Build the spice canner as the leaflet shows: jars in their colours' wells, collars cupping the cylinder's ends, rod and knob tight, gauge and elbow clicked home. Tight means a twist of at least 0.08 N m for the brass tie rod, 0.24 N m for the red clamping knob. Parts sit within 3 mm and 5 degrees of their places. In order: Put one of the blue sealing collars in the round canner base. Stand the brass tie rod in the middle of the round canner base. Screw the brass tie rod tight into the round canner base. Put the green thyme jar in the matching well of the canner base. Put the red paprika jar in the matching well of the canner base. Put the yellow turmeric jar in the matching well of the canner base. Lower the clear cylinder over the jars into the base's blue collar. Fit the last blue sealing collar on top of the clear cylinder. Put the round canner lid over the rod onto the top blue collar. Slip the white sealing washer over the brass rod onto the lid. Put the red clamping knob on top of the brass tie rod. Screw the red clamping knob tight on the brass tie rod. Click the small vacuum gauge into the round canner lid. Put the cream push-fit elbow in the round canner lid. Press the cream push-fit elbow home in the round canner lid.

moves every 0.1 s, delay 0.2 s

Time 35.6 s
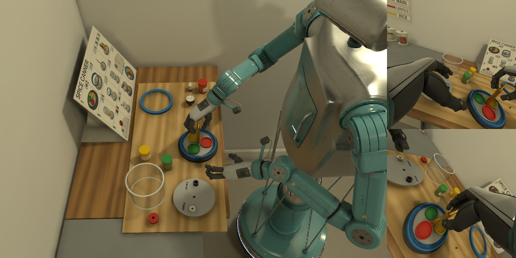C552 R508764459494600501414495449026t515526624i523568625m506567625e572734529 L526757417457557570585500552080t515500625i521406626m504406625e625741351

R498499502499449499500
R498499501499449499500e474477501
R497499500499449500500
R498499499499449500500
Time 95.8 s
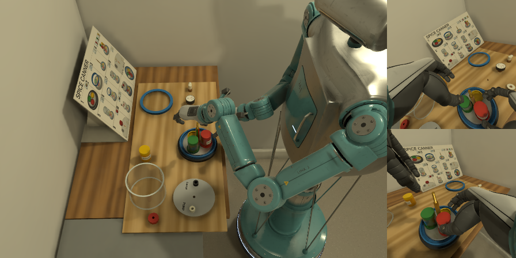C552 R521764462441572464449501586052t515513624i524580626m507580625e607748512 L503745453506595532597502475052t515487625i521420625m504420625e554720367

R500461500e488500488
R499471500e489500490
R499481500
R500491500
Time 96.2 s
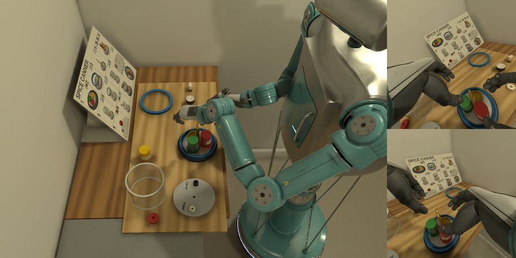C552 R521749462441572464449501586052t515513624i524580626m507580625e602748508 L503745453506595532597502475052t515487625i521420625m504420625e554720367

hold
hold
hold
B502503500
B506512499
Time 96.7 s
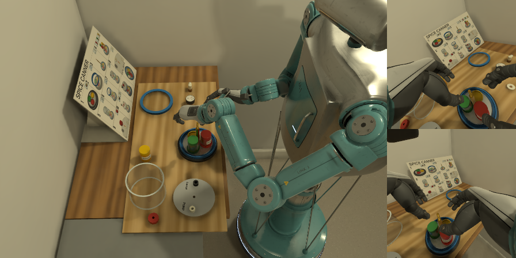C552 R521746462441572464449501586052t515513624i524580626m507580625e602748507 L503745453506595532597502475052t515487625i521420625m504420625e554720367

B512526498
B518538497
B522547496
B525551496
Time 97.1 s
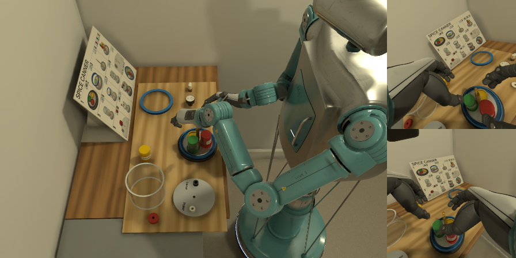C552 R517746453441572464450501586052t515513624i524580626m507580625e597748497 L498745443506595532597502475052t515487625i521420625m504420625e549720357

B525551496
B523548496
B519541497
B514530498
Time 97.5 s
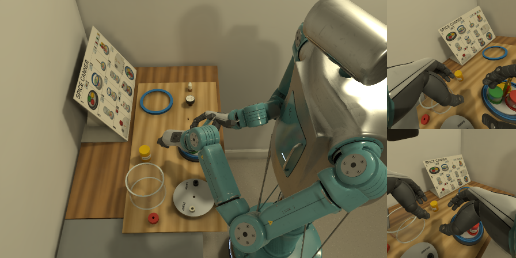C552 R506746431440572465451501587052t515513624i524580626m507580625e588748474 L488745422507595532596502474052t515487625i521420625m504420625e538720335

B508517499
hold
hold
hold
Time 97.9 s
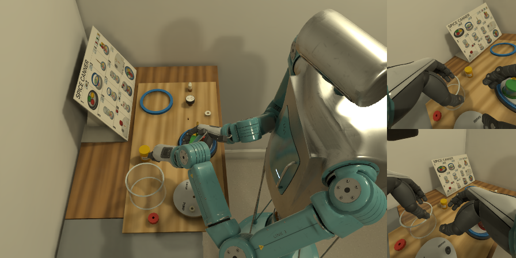C552 R502746422440573466451501587052t515513624i524580626m507580625e584748465 L483745413507594532596502473052t515487625i521420625m504420625e533720326

hold
hold
hold
hold
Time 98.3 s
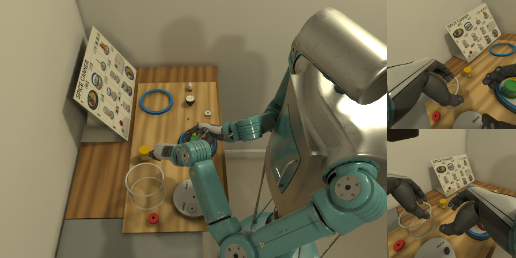C552 R502746423440572465451501587052t515513624i524580626m507580625e584748466 L484745414507595532596502473052t515487625i521420625m504420625e534720327

hold
hold
R493503504501497500500t501496500i500504500m500504500 L501500493503496500500
R486507509501493499500 L503499485507492501500
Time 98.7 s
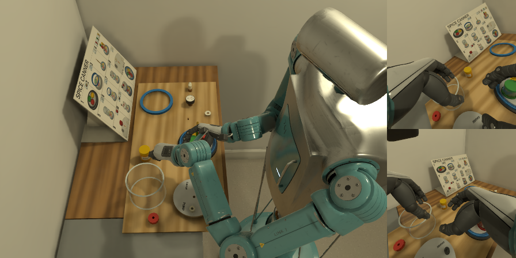C552 R502746423440572465451501587052t515513624i524580626m507580625e584748466 L484745414507595532596502473052t515487625i521420625m504420625e534720327

R476513516502487498500 L504499475512486501500
R468517520503483498500 L506499468516481502500
R463519523503482498500t500499500e481486545 L507499464518479502500
R463519523503481498500 L507499463518479502500
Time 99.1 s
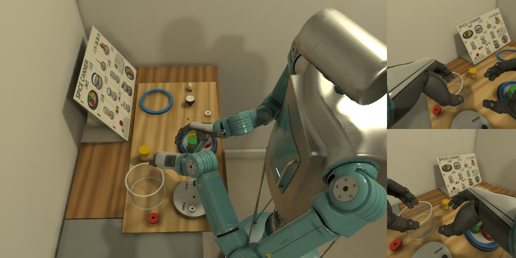C552 R493752428448575458437500578059t515510624i524584626m507584625e580746477 L485745405498588547600506493052t515487625i521420625m504419625e543726317

R463519524503481498500 L507499463518479502500
R462520524503481498500 L507500463518479502500
R462520523504481498500 L507500464518479502500e544513484
R462519523504481498500 L507500466517479501500e542511489
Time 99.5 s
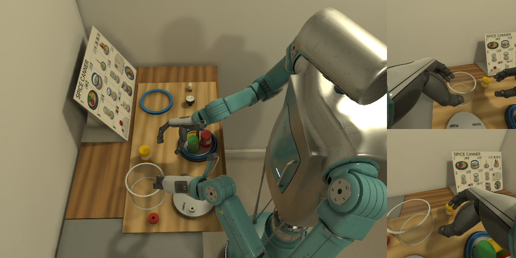C552 R478760438464578450418499558060t515509624i524584626m507584625e572739493 L487743389478573565597507525052t515487625i521420625m504419625e561734307

R462519523503481498500 L506500473514483501500
R464518522503482498500 L504500482509489501500
R472514518502486499500 L502501492505494501500
R481510512502491499500 L500500498
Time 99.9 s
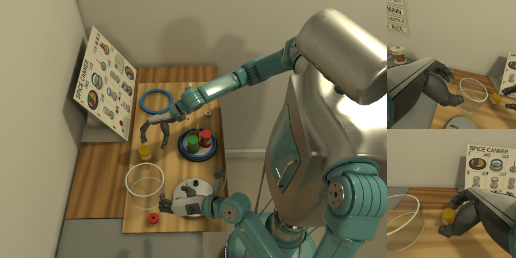C552 R463768447481582446406500534060t515509624i524584626m507584625e559728502 L489743378461558571588501548052t515487625i521420625m504419625e576737303

R490506507501495500500 L500500500500500500500
R496502503
hold
hold
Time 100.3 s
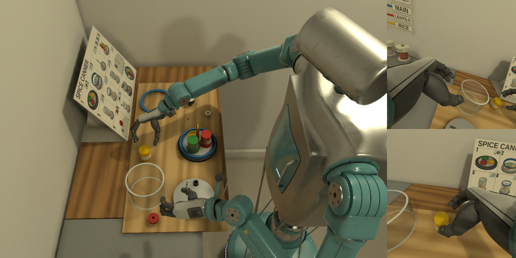C552 R458771451486583446403500525060t515509624i524584626m507584625e554724502 L489743377459557571587500550052t515487625i521420625m504419625e577738304

hold
R499507497
R498513493
R498517491
R498518491
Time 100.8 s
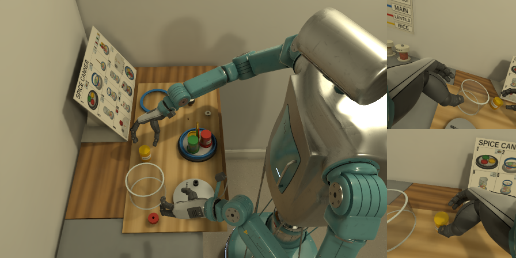C552 R458773449486583446403500525060t515509624i524584626m507584625e554726501 L489743377459557571587500550052t515487625i521420625m504419625e577738304

R498516493
R498512494
R499506497
hold
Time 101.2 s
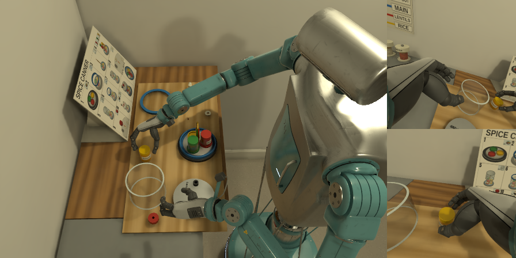C552 R457780446486583446403500525060t515509624i524584626m507584625e553728496 L489743377459557571587500550052t515487625i521420625m504419625e577738304

hold
R500500500t500503500i500497500m500497500
Rt500505500i500495500m500495500
Rm500495500
Rt500505500i500495500m500495500
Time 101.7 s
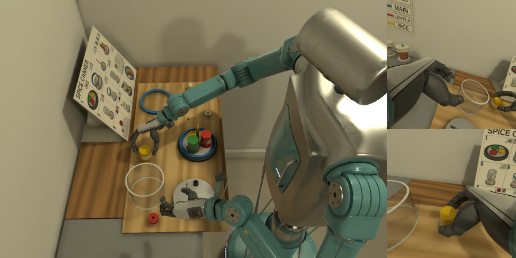C552 R457781446486583446403500525056t515511624i524581626m507582625e553728496 L489743377459557571587500550052t515487625i521420625m504419625e577738304

Rt500504500i500495500m500495500
Rt500504500i500495500m500495500
Rt500504500i500495500m500495500
Rt500504500i500494500m500495500
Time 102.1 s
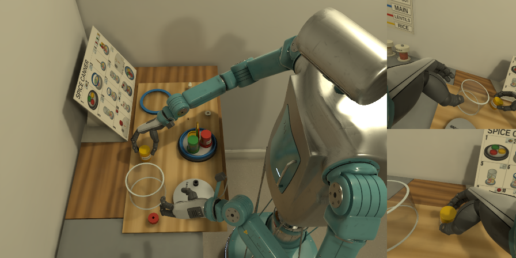C552 R457781446486583446403500525044t516516625i524576626m507576625e553728496 L489743377459557571587500550052t515487625i521420625m504419625e577738304

Rt500504500i500494500m500495500
Rt500504500i500494500m500495500
Rt500503499i500498499m500499499
Rt500510499i499496499m500497499
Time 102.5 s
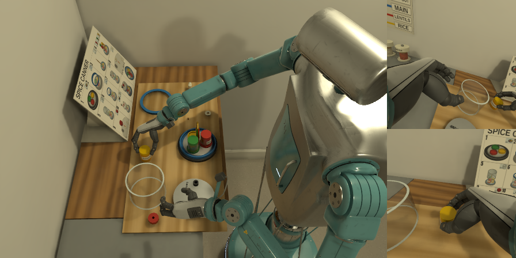C552 R457780446486583446403500525037t516518625i524570626m507571626e553728496 L489743377459557571587500550052t515487625i521420625m504419625e577738304

Rt501516497i499494498m500495498
Rt501517497i499493499m499493498
Rt501517496i499491498m499491497
Ri499490498
hold
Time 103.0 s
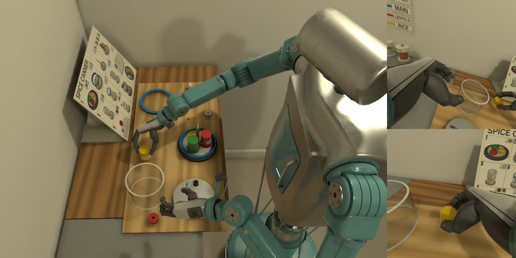C552 R457781446486583446403500525035t516520624i524571626m506571625e553728496 L489743377459557571587500550052t515487625i521420625m504419625e577738304

hold
R500494500
R501488501500499500500
R508482505500497500500e502490517
R517480508500494499500
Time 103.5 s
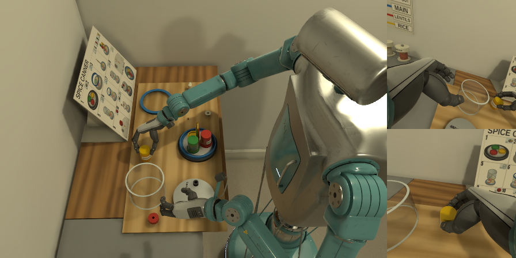C552 R457779446486583446403500525035t515520624i524570625m506570625e553728497 L489743377459557571587500550052t515487625i521420625m504419625e577738304

R528480514500490500500
R536483518500487500500 L500500500
R541489520500485500500
R543495521500485499500
